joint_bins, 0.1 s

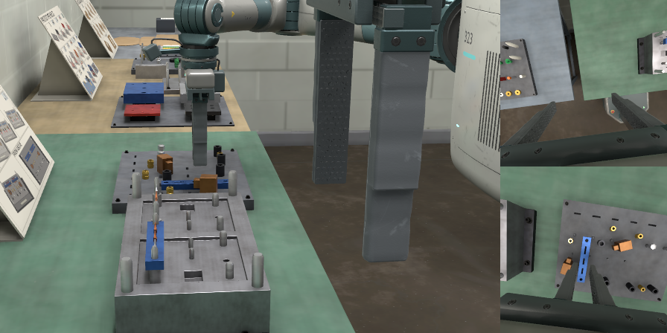R joints 89 64 -86 121 -89 93 -122, 500 -345 61, 0 0 -100, -1 -100 0, 27. L joints 126 76 -95 107 -72 116 -145, 446 503 278, 0 0 -100, 0 -100 0, 128. Torso joints 662. Base. Camera 570 936 435, -12 -95 -29, -99 12 1

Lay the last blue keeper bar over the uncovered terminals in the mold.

128 128 128 128 128 128 128 54 128 128 128 128 128 128 128 255 128 128 128 128
